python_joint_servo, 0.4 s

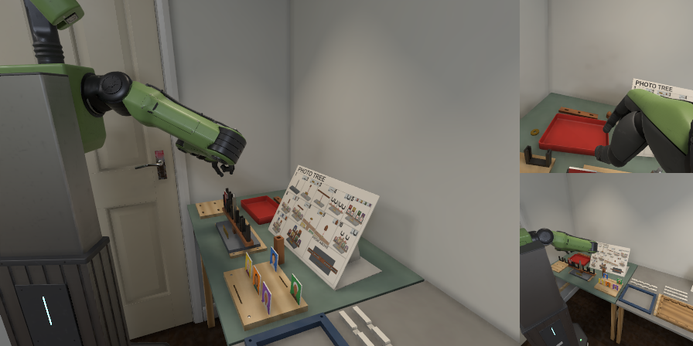R joints -29 62 140 -99 125, 352 -416 241, 39 -11 -91, 14 -97 18, 13, tips 15 27 124, 15 67 126, 7 44 74, -10 40 66. Torso joints 804. Base. Camera -759 -574 558, 96 1 -28, 1 -100 -3
arm.servo_j([-0.500, 1.090, 2.436, -1.729, 2.190])
arm.gripper.move(0.013)
arm.move_thumb(0.015, 0.027, 0.124)
arm.move_index(0.015, 0.067, 0.126)
arm.move_middle(0.007, 0.044, 0.074)
arm.move_ring(-0.010, 0.040, 0.066)
torso.move(0.804)
base.move(0.000, 0.000, 0.000)

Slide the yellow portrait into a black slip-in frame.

arm.servo_j([-0.493, 1.080, 2.439, -1.744, 2.182])
arm.move_middle(0.006, 0.044, 0.074)
base.move(-0.014, 0.001, -0.179)
